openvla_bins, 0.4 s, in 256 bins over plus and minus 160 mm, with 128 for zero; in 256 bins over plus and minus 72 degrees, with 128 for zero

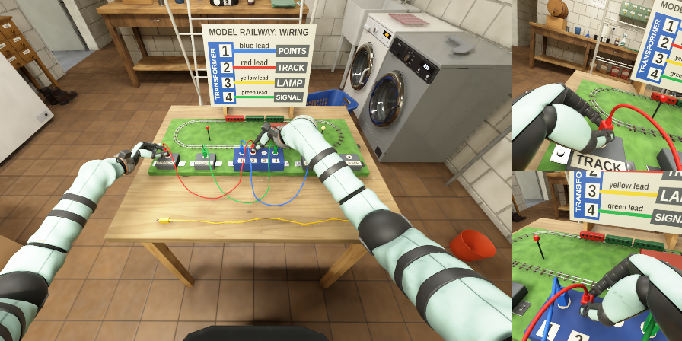R -5 -79 686, -67 51 53, 6 -68 73, 2, tips 12 27 105, 14 46 106, 6 38 53. L -310 -63 699, 78 2 62, 42 71 -56, 1, tips 15 -30 104, 13 -49 105, 6 -38 53. Base. Head 0 40. Camera 550, 0 -66 -75

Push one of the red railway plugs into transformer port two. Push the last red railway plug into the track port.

128 130 132 128 128 128 2 127 128 127 128 128 128 128 128 128 128 130 131 128 128 128 1 127 128 128 128 128 128 128 128 128 128 128 128 128 128
